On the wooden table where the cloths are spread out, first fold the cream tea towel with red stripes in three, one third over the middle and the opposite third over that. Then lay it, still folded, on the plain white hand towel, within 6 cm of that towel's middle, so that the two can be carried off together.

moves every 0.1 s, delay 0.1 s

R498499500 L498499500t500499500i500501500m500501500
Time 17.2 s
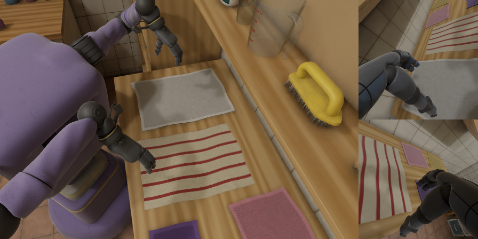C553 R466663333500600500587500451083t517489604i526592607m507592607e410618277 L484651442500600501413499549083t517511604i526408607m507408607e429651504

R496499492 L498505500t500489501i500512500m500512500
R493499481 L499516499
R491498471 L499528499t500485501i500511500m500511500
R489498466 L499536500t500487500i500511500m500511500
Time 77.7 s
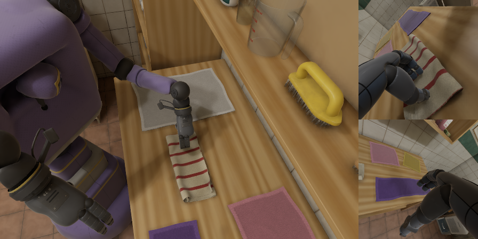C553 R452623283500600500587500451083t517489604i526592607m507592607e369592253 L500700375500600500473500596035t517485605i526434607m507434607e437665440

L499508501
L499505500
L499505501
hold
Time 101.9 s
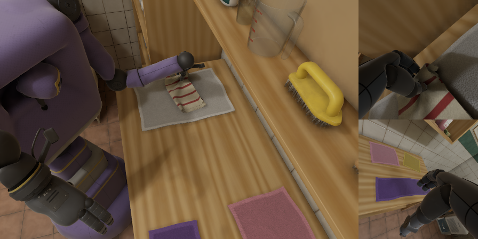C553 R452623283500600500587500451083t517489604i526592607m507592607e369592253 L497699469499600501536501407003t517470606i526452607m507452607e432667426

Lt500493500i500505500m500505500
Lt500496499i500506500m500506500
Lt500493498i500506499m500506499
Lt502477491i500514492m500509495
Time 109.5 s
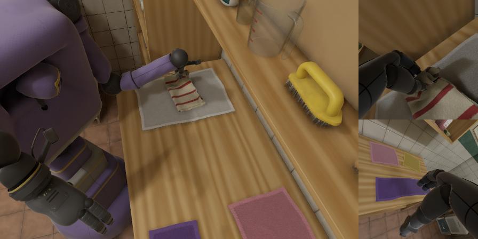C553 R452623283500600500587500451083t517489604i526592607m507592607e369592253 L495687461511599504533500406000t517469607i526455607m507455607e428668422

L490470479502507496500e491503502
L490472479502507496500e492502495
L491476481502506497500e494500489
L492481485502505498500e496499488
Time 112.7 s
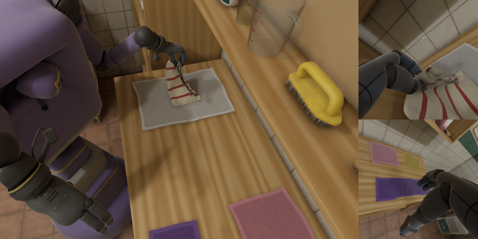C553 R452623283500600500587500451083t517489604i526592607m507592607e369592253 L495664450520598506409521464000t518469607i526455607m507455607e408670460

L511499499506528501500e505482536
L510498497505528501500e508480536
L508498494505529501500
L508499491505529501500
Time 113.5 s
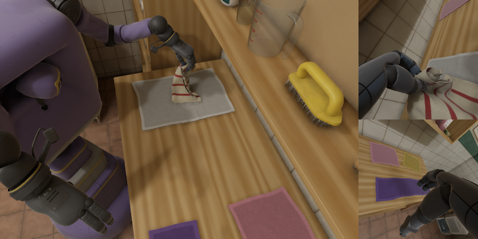C553 R452623283500600500587500451083t517489604i526592607m507592607e369592253 L504664445520598506414515549000t518469607i526455607m507455607e415655485

L504498482505529501500
L503498479505529501500
L503498477506528501500
L502498475505527501500
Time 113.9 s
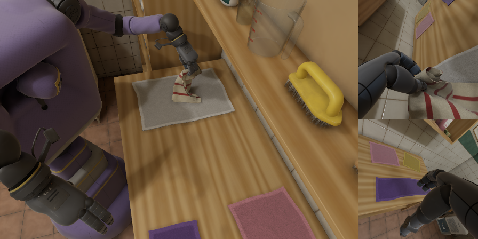C553 R452623283500600500587500451083t517489604i526592607m507592607e369592253 L507664437520598506442507581000t518469607i526455607m507455607e425646490

L500498472504526502500
L497497467503522502500
L495497462503518502500
L493498459502515503500
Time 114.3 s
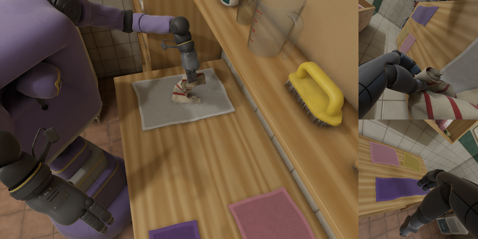C553 R453623283500600500587500451083t517489604i526592607m507592607e369592253 L507664424519598505474500596000t518469607i526455607m507455607e438639488

L493499459501513504500
L492499460500508504500e518511468
L492500459499502503500
L492500459499499503500
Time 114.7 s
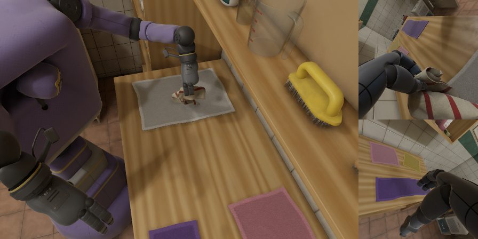C553 R453623283500600500587500451083t517489604i526592607m507592607e369592253 L505665407514599504489498599000t518469607i526455607m507455607e448641477

L492500460499498504500
L494502460499498504500
L495504460498497504500
L497505461498496504500
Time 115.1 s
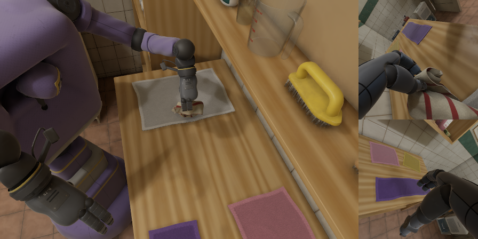C553 R452623283500600500587500451083t517489604i526592607m507592607e369592253 L503666389508600503486498599000t518469607i526455607m507455607e453646464

L499507461498496503500
L501508461499495503500
L501509462499495503500
L502513464497496502500
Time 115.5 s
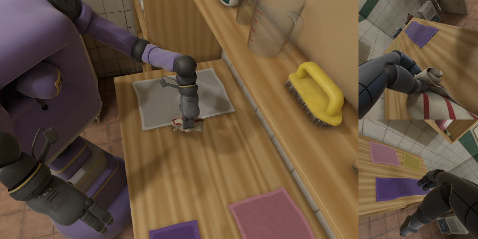C553 R452623283500600500587500451083t517489604i526592607m507592607e369592253 L503670372502600501479499598000t517469607i526455607m507455607e456648450

L503518467495497501500
L505521469494497499500
L506523471493498498500
L506524473493498498500
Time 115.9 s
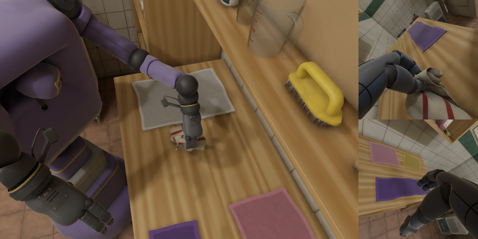C553 R452623283500600500587500451083t517489604i526592607m507592607e369592253 L506678358502600494474506596000t517469607i526455607m507455607e455651438

L506524475493499498500
L504522479494499498500
L503520483494499498500
L503520485494500498500
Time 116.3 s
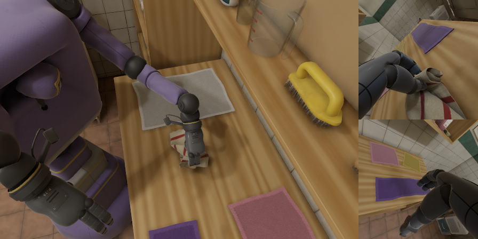C553 R452623283500600500587500451083t517489604i526592607m507592607e369592253 L509689347504599485473516595000t517469607i526455607m507455607e453653429

L503520486494500498500
L502519487495500498500
L502516489496500499500
L501509493497500499500
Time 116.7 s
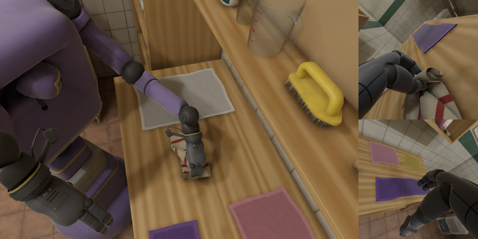C553 R452623283500600500587500451083t517489604i526592607m507592607e369592253 L511698341507597477474524593000t517469607i526455607m507455607e451654423

hold
hold
hold
hold
hold
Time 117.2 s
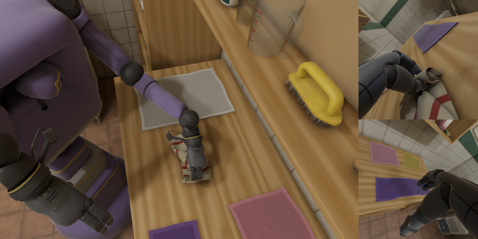C553 R452623283500600500587500451083t517489604i526592607m507592607e369592253 L511699339507597475474526593000t517469607i526455607m507455607e451654421

L499498501
hold
hold
L499498501
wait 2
L499498501
L499493503501500500500
L497481507504500500500
L496471511506500499500
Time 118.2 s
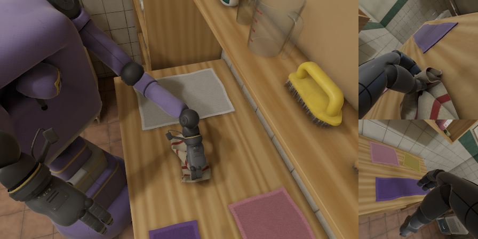C553 R452623283500600500587500451083t517489604i526592607m507592607e369592253 L511698340507597476474525593000t517469607i526455607m507455607e451654421

L495464513508499499500
L495463514508499499500
L495462516508500499500
L494463517508500499500
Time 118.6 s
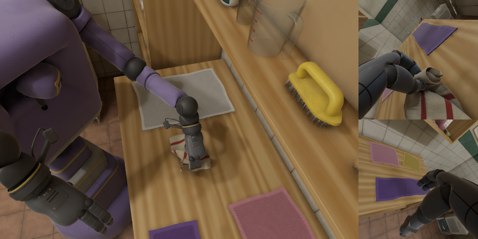C553 R452623283500600500587500451083t517489604i526592607m507592607e369592253 L509685345509599486473516595000t517469607i526455607m507455607e453652428

L493464518508499498500
L493465519508500498500
L493465520507500499500
L492466521505500499500
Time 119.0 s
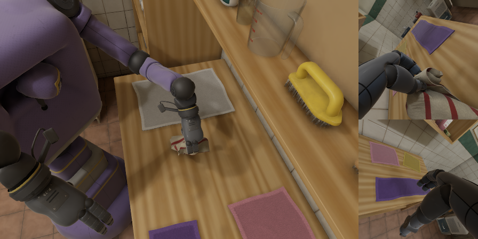C553 R452623283500600500587500451083t517489604i526592607m507592607e369592253 L507670353511599498473505596000t517469607i526455607m507455607e457649433

L492467522503500498500
L492467523502500498500
L492467524501500498500
L492470522500500498500
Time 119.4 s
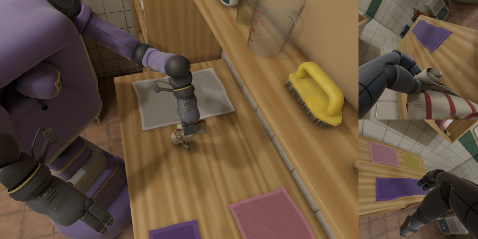C553 R452623283500600500587500451083t517489604i526592607m507592607e369592253 L504656362514599504473500596000t517469607i526455607m507455607e460645439

L493475519500500498500
L495482514
L498490507
Le500501496
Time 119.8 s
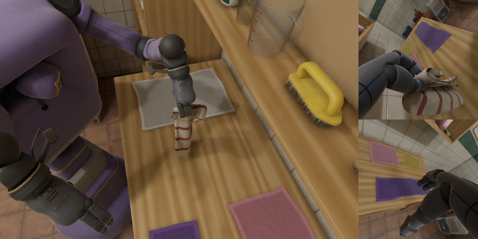C553 R452623283500600500587500451083t517489604i526592607m507592607e369592253 L501646370517599504473500596000t517469607i526455607m507455607e462642445

hold
hold
hold
hold
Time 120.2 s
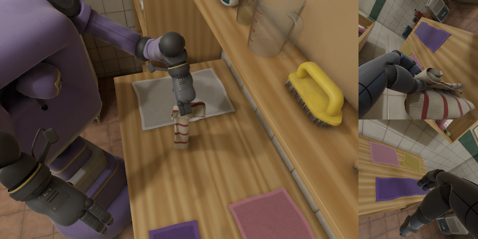C553 R452623283500600500587500451083t517489604i526592607m507592607e369592253 L501645371516599504473500596000t517469607i526455607m507455607e462643445

hold
hold
hold
hold
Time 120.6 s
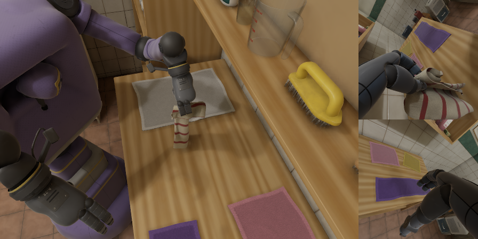C553 R452623283500600500587500451083t517489604i526592607m507592607e369592253 L501645371516599504473500596000t517469607i526455607m507455607e462643445

hold
hold
hold
hold
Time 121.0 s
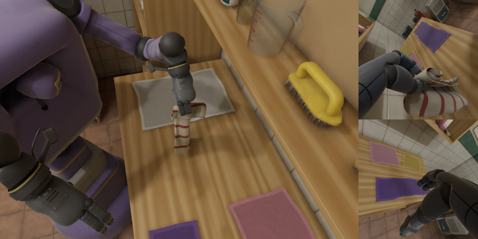C553 R452623283500600500587500451083t517489604i526592607m507592607e369592253 L501645371516599504473500596000t517469607i526455607m507455607e462643445

hold
hold
hold
hold
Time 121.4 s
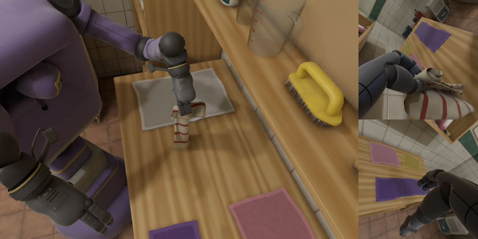C553 R452623283500600500587500451083t517489604i526592607m507592607e369592253 L501645371516599504473500596000t517469607i526455607m507455607e462643445

hold
hold
hold
hold
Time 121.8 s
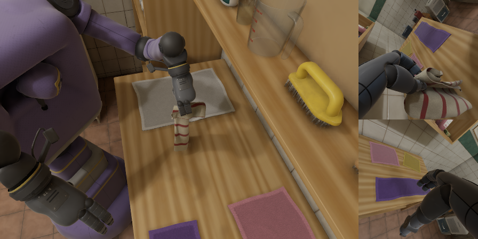C553 R452623283500600500587500451083t517489604i526592607m507592607e369592253 L501645371516599504473500596000t517469607i526455607m507455607e462643445

hold
hold
hold
hold
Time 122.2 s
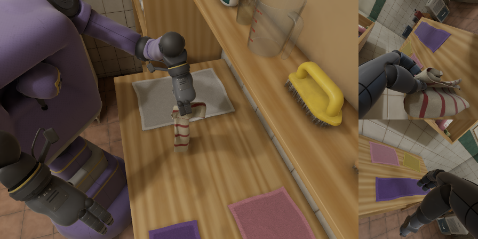C553 R452623283500600500587500451083t517489604i526592607m507592607e369592253 L501645371516599504473500596000t517469607i526455607m507455607e462643445

hold
hold
hold
hold
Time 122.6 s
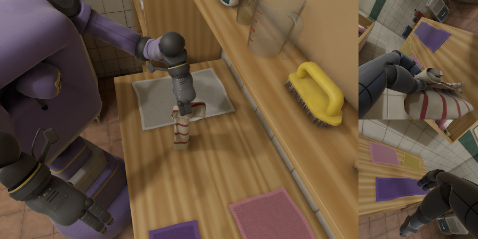C553 R452623283500600500587500451083t517489604i526592607m507592607e369592253 L501645371516599504473500596000t517469607i526455607m507455607e462643445

hold
hold
hold
hold
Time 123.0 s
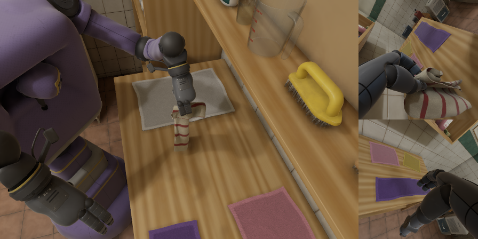C553 R452623283500600500587500451083t517489604i526592607m507592607e369592253 L501645371516599504473500596000t517469607i526455607m507455607e462643445

hold
hold
hold
hold
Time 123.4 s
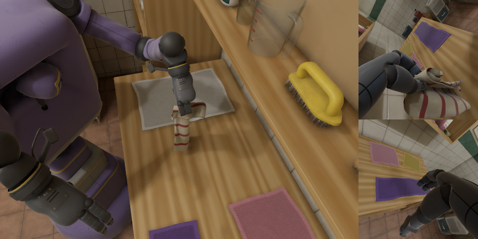C553 R452623283500600500587500451083t517489604i526592607m507592607e369592253 L501645371516599504473500596000t517469607i526455607m507455607e462643445

hold
hold
hold
hold
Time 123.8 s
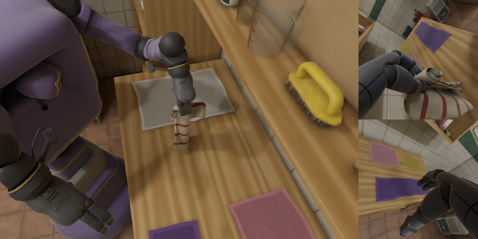C553 R452623283500600500587500451083t517489604i526592607m507592607e369592253 L501645371516599504473500596000t517469607i526455607m507455607e462643445

hold
hold
hold
hold
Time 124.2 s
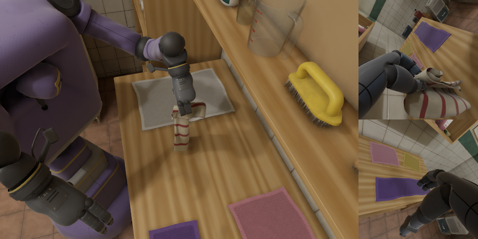C553 R452623283500600500587500451083t517489604i526592607m507592607e369592253 L501645371516599504473500596000t517469607i526455607m507455607e462643445

hold
hold
hold
hold
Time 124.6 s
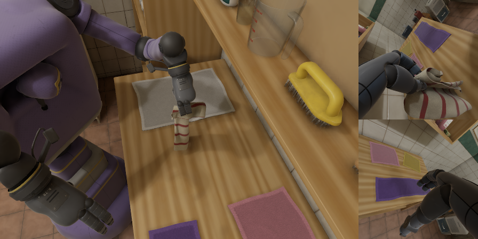C553 R452623283500600500587500451083t517489604i526592607m507592607e369592253 L501645371516599504473500596000t517469607i526455607m507455607e462643445

hold
hold
hold
hold
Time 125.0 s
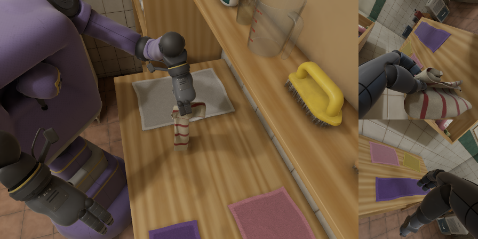C553 R452623283500600500587500451083t517489604i526592607m507592607e369592253 L501645371516599504473500596000t517469607i526455607m507455607e462643445

hold
hold
hold
hold
hold
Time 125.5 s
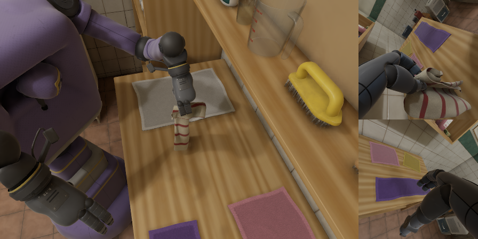C553 R452623283500600500587500451083t517489604i526592607m507592607e369592253 L501645371516599504473500596000t517469607i526455607m507455607e462643445

hold
hold
L497499502499500505500
L495499503498500510500
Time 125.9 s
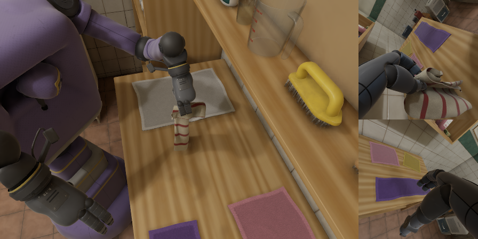C553 R452623283500600500587500451083t517489604i526592607m507592607e369592253 L501646371515599504473500596000t517469607i526455607m507455607e462643445

L493499504497500513500
L493499504496500514500
L493499504496500515500
L493500504496500515500
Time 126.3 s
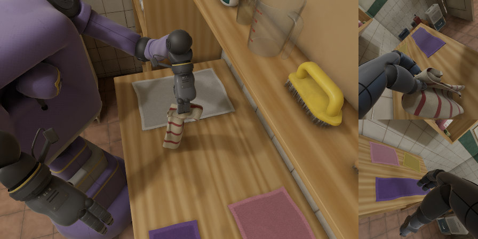C553 R452623283500600500587500451083t517489604i526592607m507592607e369592253 L498646372496600499473500596000t517469607i526455607m507455607e461643444

L493500504496500515500
L493500504496500515500
L493500503497500513500
L495500502498500510500
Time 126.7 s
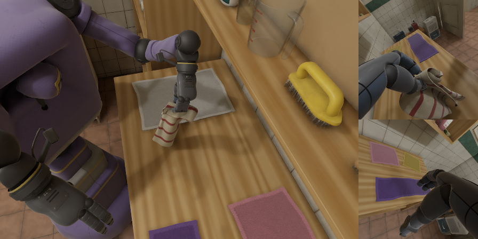C553 R452623283500600500587500451083t517489604i526592607m507592607e369592253 L495646373474596493473500596000t517469607i526455607m507455607e460644444

L497499502499500506500
L498499501
hold
hold
